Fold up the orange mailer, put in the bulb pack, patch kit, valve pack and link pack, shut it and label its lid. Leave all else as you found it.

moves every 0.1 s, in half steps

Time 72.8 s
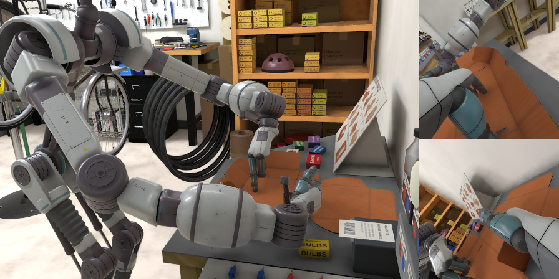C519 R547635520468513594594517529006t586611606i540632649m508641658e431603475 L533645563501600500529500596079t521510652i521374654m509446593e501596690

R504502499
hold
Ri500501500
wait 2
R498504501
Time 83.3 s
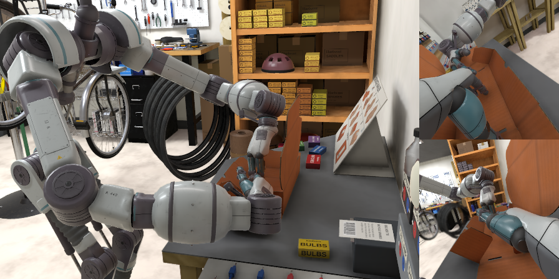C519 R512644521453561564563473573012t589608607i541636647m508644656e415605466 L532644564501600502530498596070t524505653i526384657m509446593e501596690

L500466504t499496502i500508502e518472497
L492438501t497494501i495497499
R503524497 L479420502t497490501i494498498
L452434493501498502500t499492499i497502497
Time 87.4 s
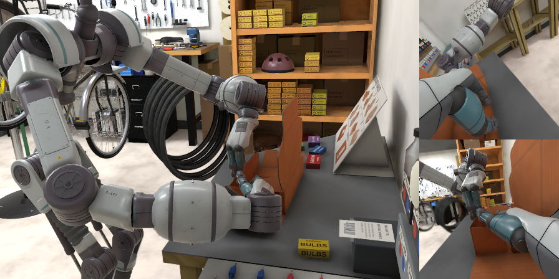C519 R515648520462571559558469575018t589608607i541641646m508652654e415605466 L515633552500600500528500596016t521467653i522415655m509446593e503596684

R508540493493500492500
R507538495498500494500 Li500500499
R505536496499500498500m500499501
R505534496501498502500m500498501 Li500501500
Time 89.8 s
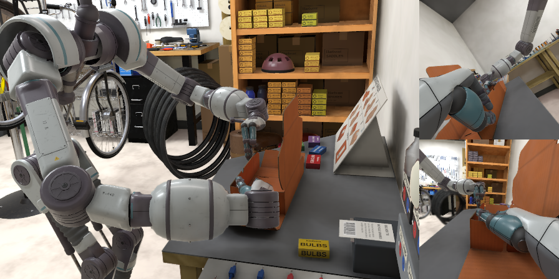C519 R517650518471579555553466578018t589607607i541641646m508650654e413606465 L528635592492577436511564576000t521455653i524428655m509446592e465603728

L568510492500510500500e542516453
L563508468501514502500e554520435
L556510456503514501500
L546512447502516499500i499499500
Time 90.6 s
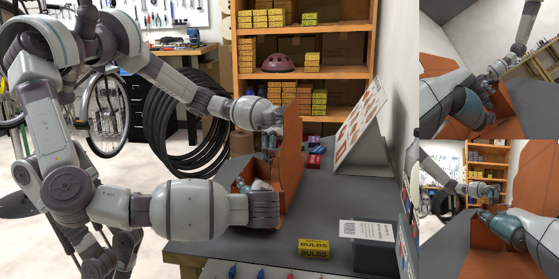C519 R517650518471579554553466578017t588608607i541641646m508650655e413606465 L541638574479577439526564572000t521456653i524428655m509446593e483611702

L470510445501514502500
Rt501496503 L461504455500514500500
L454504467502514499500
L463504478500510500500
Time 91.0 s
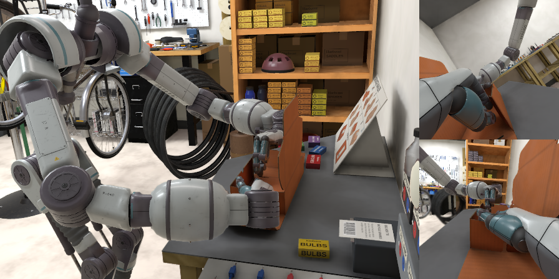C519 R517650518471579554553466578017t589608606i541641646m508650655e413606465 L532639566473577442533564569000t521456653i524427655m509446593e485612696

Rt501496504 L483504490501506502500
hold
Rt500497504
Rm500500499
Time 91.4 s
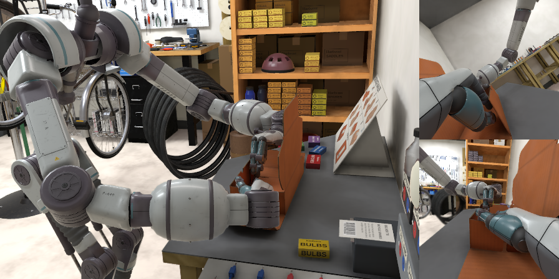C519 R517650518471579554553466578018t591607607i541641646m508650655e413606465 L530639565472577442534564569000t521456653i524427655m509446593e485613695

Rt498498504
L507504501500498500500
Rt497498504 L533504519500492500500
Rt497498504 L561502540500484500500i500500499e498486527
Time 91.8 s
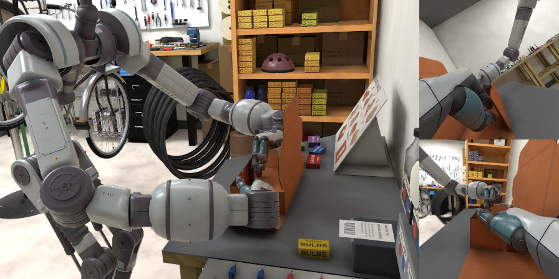C519 R517650518471579554553466578017t589608607i541641646m508650654e413606465 L534639568474577441532564570000t521456653i524426655m509446593e485613696

Rm501500501 L564498563500478500500i500501499
L548494578500478500500
L546488576499474503500
L561482566496470506500e478484552
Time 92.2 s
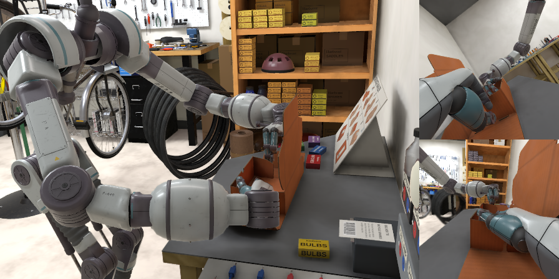C519 R517650518471579554553466578017t588609607i541641646m509650654e413606465 L545636582483576437519565574000t521456653i524427654m509446593e481609706

Rm499499500 L581478552494468511500e487488533
Rt500497504 L596478541492466512500e493492516
L603480530492464512500e499498503
L600484518492464512500e501502493
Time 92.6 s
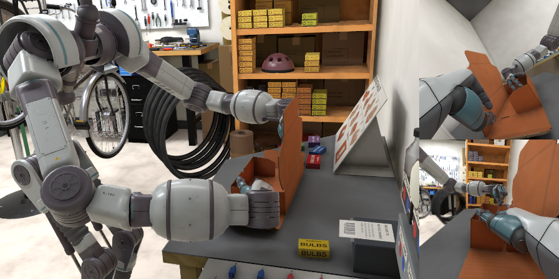C519 R517650518471579554553466578017t588608608i541641646m508650654e413606465 L561632590492572431499569572000t521456653i524427654m509446593e479607711

Rt500496503 L594500497492468512500e509512475
Rt500497503 L588510473493470509500e516518459
Rt501496503 L570522455494476507500e516522453
L547526446496482506500
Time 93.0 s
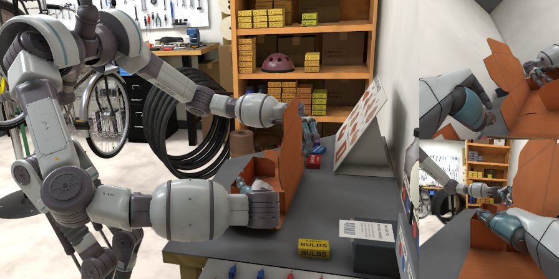C519 R517650518471579554553466578017t589608607i541641646m508650654e413606465 L579632586501568426479572566000t521456653i524427654m509446593e482610704

L513528441499490503500
L485530441
Rm499501500 L459524463502498495500
L444516490503502492500
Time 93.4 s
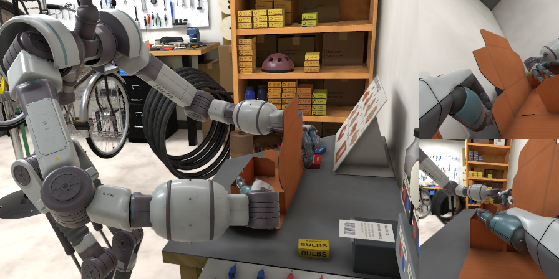C519 R518650518471579554553466578018t589608607i541641646m507650654e413606465 L575637577504568427478572566000t521456653i524427654m509446593e481614699

L439506509503504490500e465500546
L437504510504508490500
Rm500499501 L439506499506514489500
L443508486509522490500t501501500
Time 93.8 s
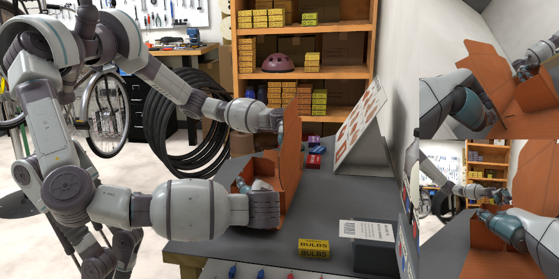C519 R517650518471579554553466578018t589608607i541641646m507651654e414606466 L562637579505570429488571569000t521456653i524426655m509446593e475614707

Rt499497503 L452510472510530492500t501498499i501502499
Rm501499500 L463508461510536494500t501493498i501506498m500500497
L473508448511536496500t501489497i501508497m500501496e550488452
L479508437510534494500t501486496i502511497e552488442
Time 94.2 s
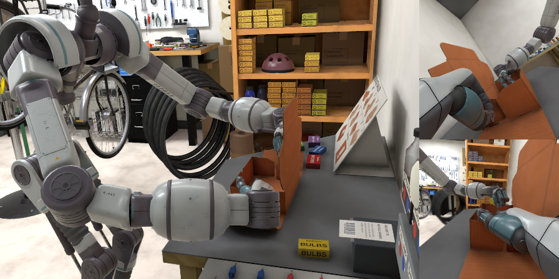C519 R517650518471579554553466578017t588608606i541641646m508650655e414606465 L553638571493575434508566575000t522450651i525433652m509446590e481612702

Rt499498503 L492508432508522493500t501487496i502510497m500500496e543494442
L505506431503510490500t501490496m500500496e530502445
L518504437500502489500t499508502i498494502m500499505e521506451
Rt499498504 L523502445498500490500i498493503e519506456
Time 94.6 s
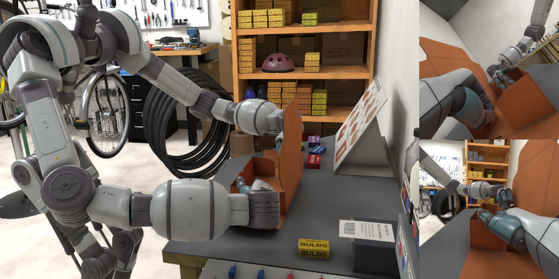C519 R517650518471579554553466578017t588609606i541641646m508650655e414606466 L554639558494577436518564575000t522452652i525432653m509446589e487612691

Rm499500500 L519504467i499493502
Rt500497504 L512504487
L506504498500498500500
Li499500500
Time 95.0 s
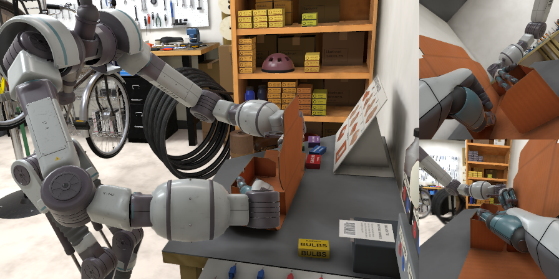C519 R518650518471579554553466578016t588609607i541641646m507650655e414606465 L555639556495576435519564574000t521456653i524427655m509446593e489612688

Rt501496504
hold
Li500501500
Rm500500499
L498504516501500504500t500503500i499497500
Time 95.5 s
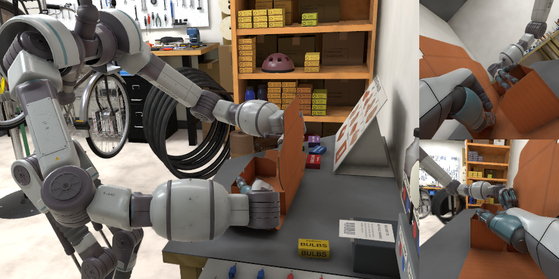C519 R518650518471579555553466578018t589608607i541641646m507650654e414606465 L555639556495576435519564574000t521457653i524428655m509446593e489613688

L485504549502502510500t500507500i499492500
L486504577501496513500t500507500i498490500
L502500585497486514500i499492500
Rt500497503m500500501 L517494581494478511500i500497500e458494573
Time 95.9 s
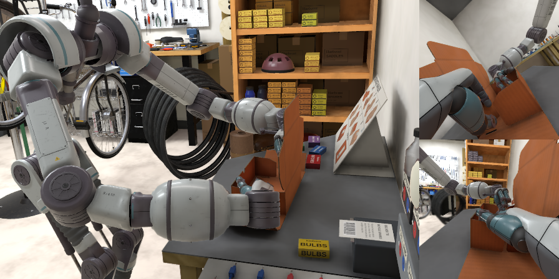C519 R518650518471579555553466578018t589608607i541641646m507650654e414606465 L553639568493576435512565575011t521463653i523419655m509446593e483612698

L525484578493476509500i500501500e459488570
L519468581494482507500e466478570
Rt499497502 L512450584497490503500e474468571
L510444589e480460568
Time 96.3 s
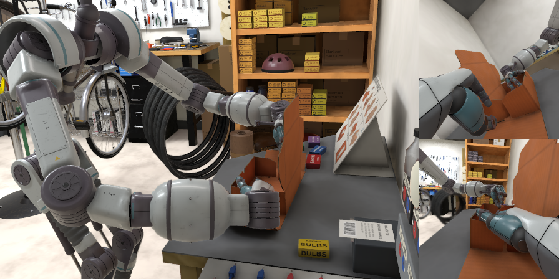C519 R518650518471579555553466577017t589608607i541641646m508650654e414606466 L557632585498573432499568573011t521464653i523419655m509446593e477608713

L515452595e483460561
Rt499498503m501500500 L521474591498508501500e491470538
Rt501496504 L523498573498518501500
L523514551496528501500
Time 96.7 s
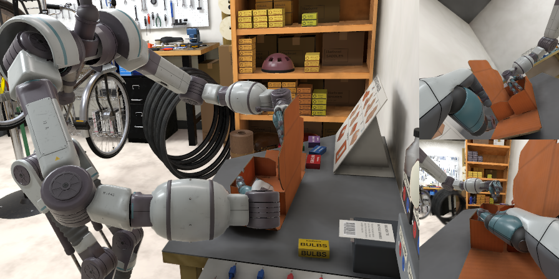C519 R517650518471579555553466578017t588608606i541641646m508650654e414606466 L559625603496572431503569572011t521464653i523419655m509446593e475601721

L522524534496534500500
Rt499498504 L521530526496536500500
Rm499500500 L522532522496538500500
L517526517497532499500
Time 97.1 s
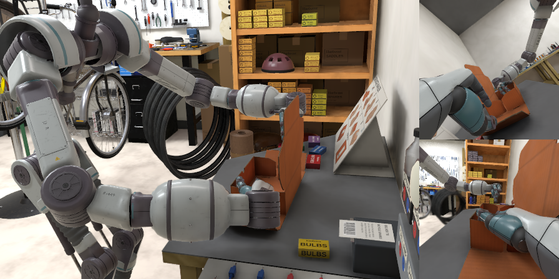C519 R518650518471579554553466578018t589608607i541641646m508650654e414606465 L562629610480570431520572567011t521464653i523419655m509446593e483603711

L511516506500520500500
hold
hold
hold
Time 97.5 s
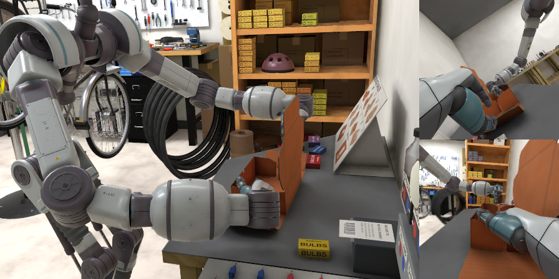C519 R518650518471579554553466578017t588608607i541641646m508650654e414606465 L562630611474569433525572564011t521464653i523419655m509446593e487603706

L504512490
L503520480
Rt500497504 L497530467
L491536461e500512485
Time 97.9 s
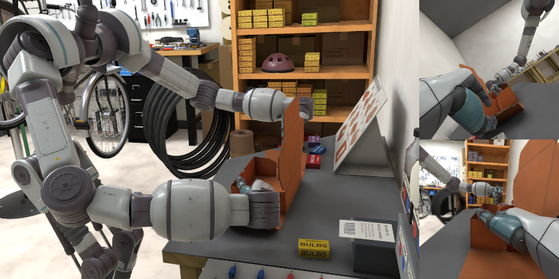C519 R518650518471579555553466578017t589608607i541641646m508650654e414606465 L562633608474569433525572565011t521464653i523419655m509446593e487604704

Rm499499500 L487540458
L488536460
Rt501496503 L493524473
L500512489
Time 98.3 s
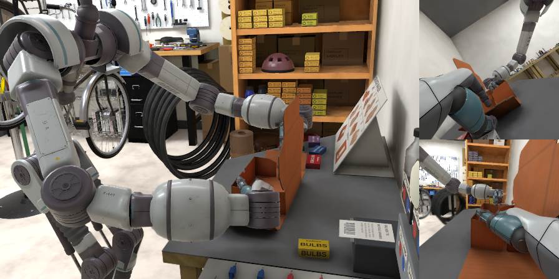C519 R518650518471579555553466578017t589608607i541641646m507649654e414606465 L559640601474570433525572565011t521464653i523419655m509446593e487607700

hold
Rt499497503m501500500 Lt500498500i500502500
Lt501495500i501506500
Rt499498503
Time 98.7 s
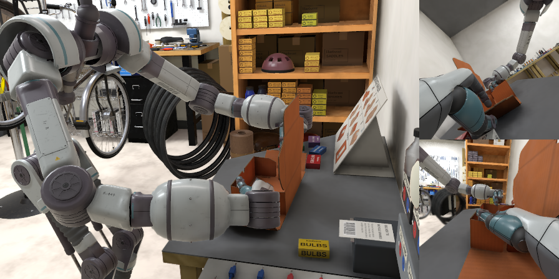C519 R518650518471579555553466578017t589608607i541641646m508649654e414606466 L559640601474570433525572565008t521462653i523421655m509446593e487607700

Rm500501500 Lt500495500i501506500
Lt500496500i501506500
Lt500496500i501505500
Lt500495500i501506500
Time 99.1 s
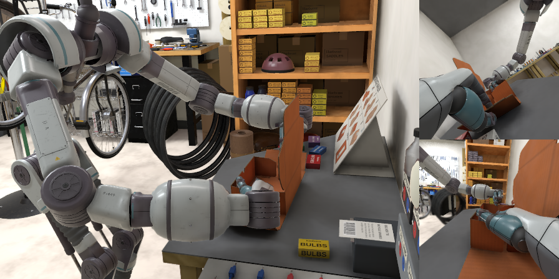C519 R518650518471579555553466578018t589608607i541641646m508651654e414606466 L559640601474570433525572565000t522458653i524428655m509446593e487607701

Lt499501500i500506500
Rt499498503m500499501 Lt500499500i500504500
Lt500496498i500504498m500500499
L502500495503500501500t501486497i502511496m500501496
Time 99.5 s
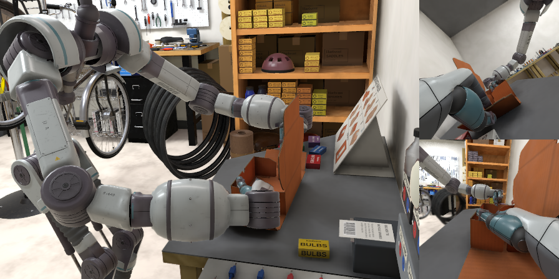C519 R518650518471579555553466578017t589608607i541641646m508650655e414606466 L559640601474570433525572565000t521456653i525435655m509446593e487607701

L499482486516500496500t502480494i503515494
Rm499499500 L495462476526500490500t502479494m500500496
L491450471533500487500m500500496
L489452468535500486500t501480494m500500496
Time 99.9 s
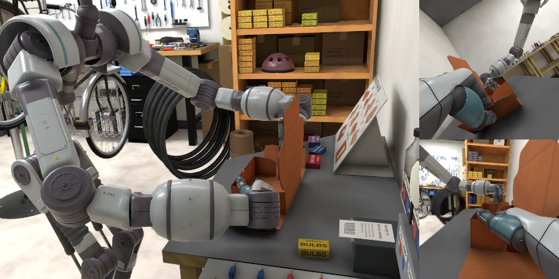C519 R518650518471579555553466578017t589608607i541641646m507649655e414606465 L558634598478580444529560575000t522455654i526438654m509446588e489602705

L488456466535500486500m500500496e529446519
L488462464533500487500e532448509
Rm500501499 L489468461533500487500i501512495m500500496
L488470460534500488500
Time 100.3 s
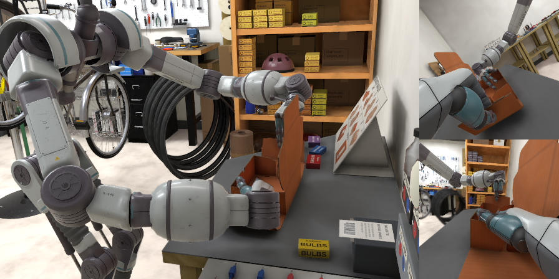C519 R518650518471579555553465577017t589608607i541641646m507649655e413606466 L556627593486592463533539586000t522455654i526438654m509446584e495591707

L486470454534502488500t502480493m500500496
L484470448534502488500
L481474443533500487500
Rt500497503m501500500 L481478443533500487500m500498499
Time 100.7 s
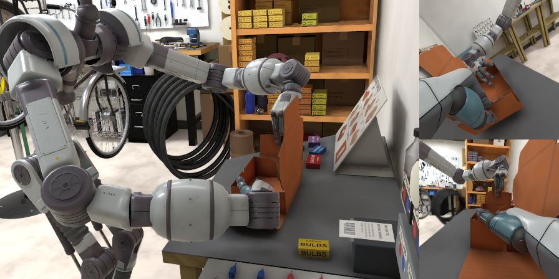C519 R518650518471579555553466577017t589608607i541641646m507650654e414606466 L553620584496599490536511593000t522455654i525438654m509446580e503584701

L481484441533500487500
Rm501500501 L480490439534502488500e546468432
L479494437534502488500
Rm500499501 L483496442532500489500
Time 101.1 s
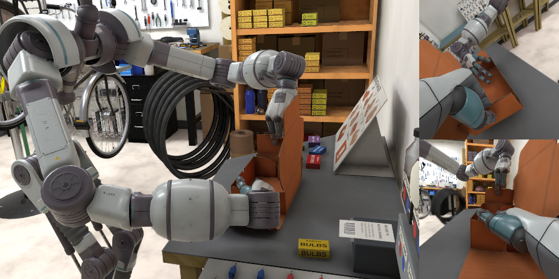C519 R518650518471579555553466577018t589608607i541641646m508651654e414606466 L549616576504599511536489593000t522455654i525438654m509444579e512578688

L491500461520500492500
Rm499499500 L497502482
hold
hold
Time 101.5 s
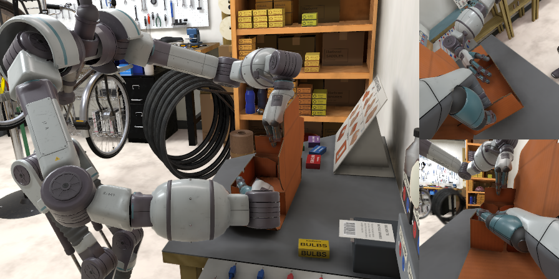C519 R518650518471579554553466578017t589608607i541641646m508650655e414606466 L547616570509597523535475591000t522455654i525438654m509444579e514576681

hold
L503504497501500502500
L504502500499500503500t501489497i501506498
L507500508493500503500t501500500i500499500
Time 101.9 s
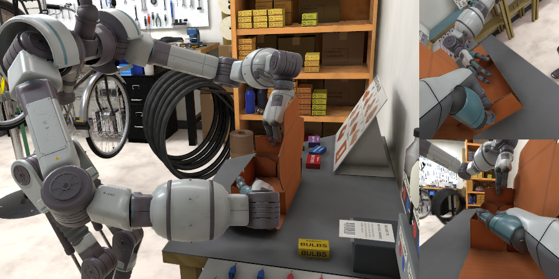C519 R518650518471579555553466578017t589608607i541641646m508650655e414606466 L547616570509597523535476591000t522455654i525438654m509444579e514576681

L510498515489502504500t500501500
L512498519485502506500
L513500521482500509500t500500499i500498501
L515500526477500512500i499497501
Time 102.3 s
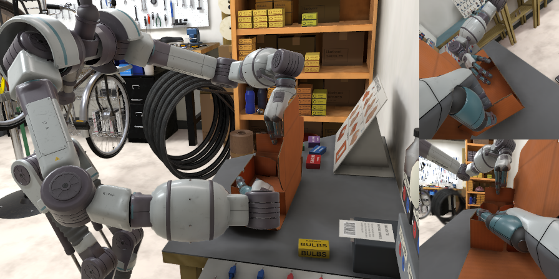C519 R518650518471579555553466577017t589608607i541641646m508650655e413606465 L548615573506599513536486592000t522459654i526438654m509444579e512578687

L517500532471500514500t500503499i498492502m500500501
L519500536467500513500t500506499i498485500m500501506
L520502539465500514500t500510499i498485500m500502509
L522500543463500515500t500510500i498483500m500502509
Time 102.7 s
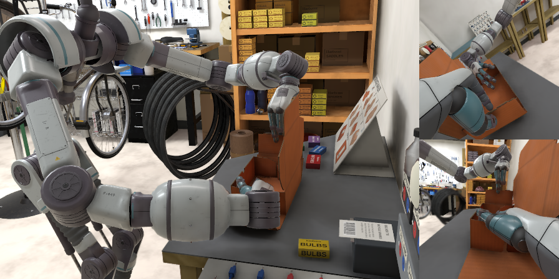C519 R518650518471579555553466578017t589608607i541641646m508650655e414606466 L551614580497600491536509593008t521464653i524426655m509445584e505582698

L523498547465500516500t500509500i499489499
L525498550467500515500t500509500i499491499m500500504e465518542
L527506556470500512500t500509500i499492499e468516539
Rm500500499 L531518567474500510500t500506500i499494500m500499503e467518537
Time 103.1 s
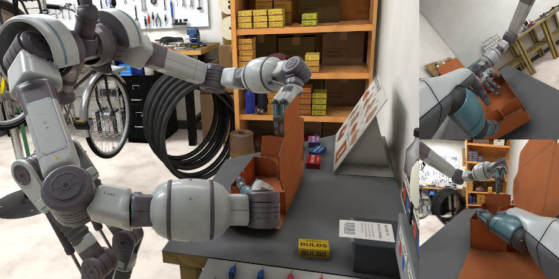C519 R518650518471579554553466578017t589608607i541641646m508650655e414606466 L555612589488594468534534588026t521476653i522413654m509446591e498586707

L536534578480500510500t500502500e469518530
L539546588486500508500t500499500e474512526
Rm500501500 L537560576491500504500t500498500e481514516
L525580550494500502500t500497500e484522504
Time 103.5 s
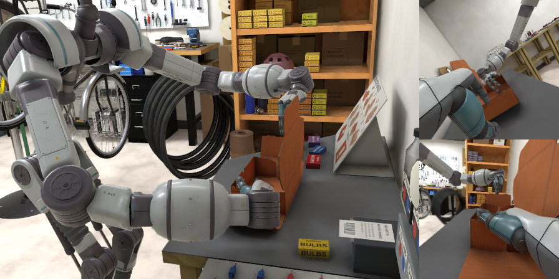C519 R518650518471579555553466578017t589608607i541641646m508650654e414606466 L561620606484589457532546583029t521477653i522409655m509445593e492590712

L508578510
Rm500500501 L491560467501502502500
L480526439
Rm500499501 L477492432
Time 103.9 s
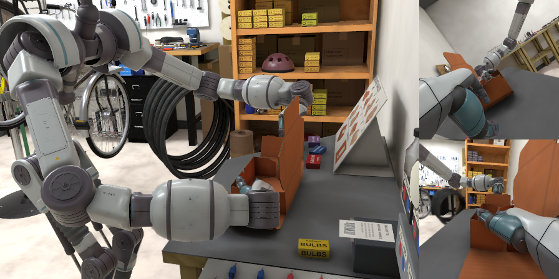C519 R518650518471579555553466577018t589608607i541641646m508651654e414606465 L560631604483588456532547582027t521475653i522409655m509445593e491595709

L478466435
L479458437e513492490
Rm500499500 L478468434e514494486
L475484426
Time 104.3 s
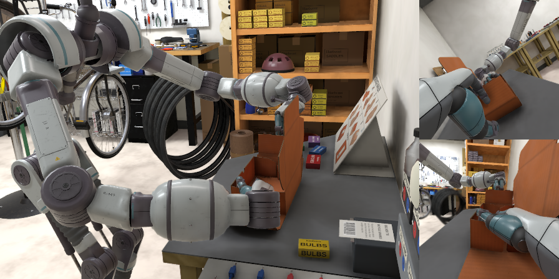C519 R518650518471579555553466578018t589608607i541641646m508650655e414606465 L555624590483589457532547582027t521475653i522410655m509445593e494594706

L471498417
L472502414
L475510428498498501500i500501500
R496530501t499498503 L484522450493498503500t500499500i500499500
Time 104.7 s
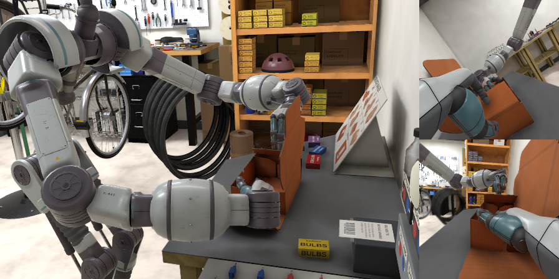C519 R518650518471579555553466578017t589608607i541641646m508650654e414606466 L549623576483588456532547582026t521475653i522411654m509445593e495598698

R496528501 L493532471489500504500i500499500
L497536477487500505500t500496500i500503500m500500499e487528484
R496528501 L497534482487500505500t501492499i501508499m500501496e487524488
L501530491489500504500t500495499i500505499
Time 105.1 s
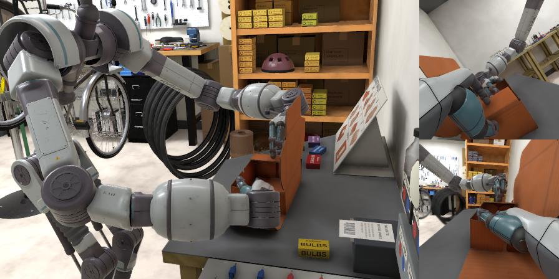C519 R518650518471579554553466578017t589608607i541641646m508650654e414606466 L547628569480584449530554578023t522473653i522413654m509446591e493603695

L501532497491500504500m500500496
L502534499493500503500t500498500i500502500m500500497
L504534499493500505500
L504528500493500505500m500500499
